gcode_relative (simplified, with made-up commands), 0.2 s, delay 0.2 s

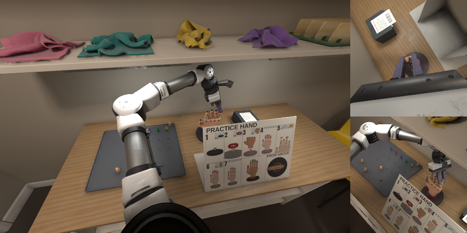R 736 -336 207, -16 -48 -86, -95 32 0, 17. Base. Camera 252 -13 629, 73 -12 -67, -16 -99 0

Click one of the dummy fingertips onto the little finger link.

G91 G1 X0.0 Y0.1 Z-5.1 A0.0 B0.0 C0.0 S0.0
